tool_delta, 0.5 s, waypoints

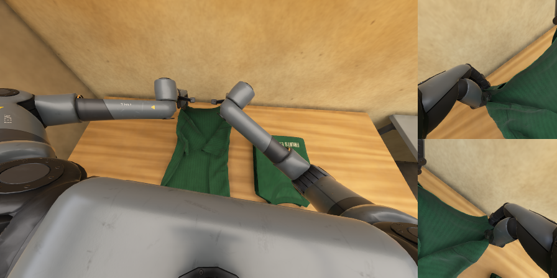R 96 540 443, -1 100 -5, 7 5 100, 0, tips 16 50 119, 25 58 124, 6 59 125, -13 52 121. L -123 542 464, 0 100 -5, -8 -5 -100, 0, tips 16 -47 120, 25 -59 124, 6 -58 124, -13 -53 121. Base. Head 9 62. Camera 733, 0 88 47, 100 0 0

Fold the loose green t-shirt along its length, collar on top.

R500501511500500500500t506524485i498479490m500487494r500500500 L500500511t506472484i498521490m500510495r500500500 B500500500 E500498
